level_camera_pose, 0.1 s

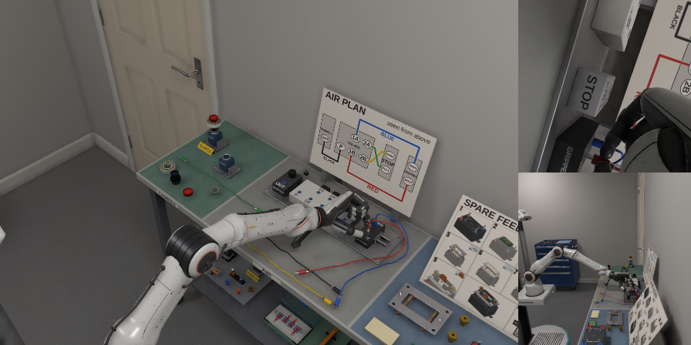R 341 1239 1124, 90 38 -22, 24 1 97, 0, tips 25 51 155, 26 78 157, 9 64 88, -15 61 79, -31 60 72. Base. Camera 1307, -1 66 75, 100 1 0
R585810531590538478524501597000t500500500i500500500m500500500r500500500l500500500 B500500500

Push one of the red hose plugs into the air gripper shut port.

Rt500504498i501496497r501500500l501500500
